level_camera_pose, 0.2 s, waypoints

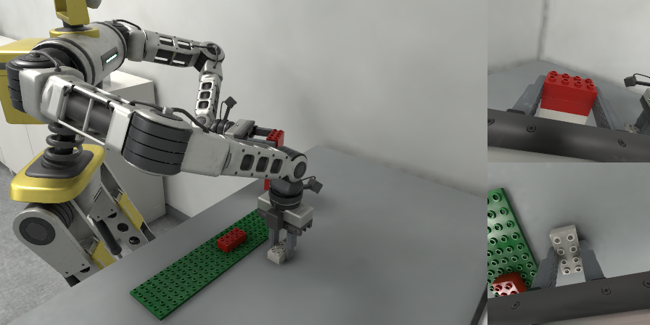R 91 552 664, 0 100 0, 75 0 -66, 31. L 86 406 924, 94 0 -34, -34 0 -94, 63. Base. Camera 570, 1 46 89, 100 -1 0
R523638416500600500575500434031 L522602481594500466466500406063 B500500500

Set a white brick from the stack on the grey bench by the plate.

R523638416500600500575500434055 L522601481594501465465500406053
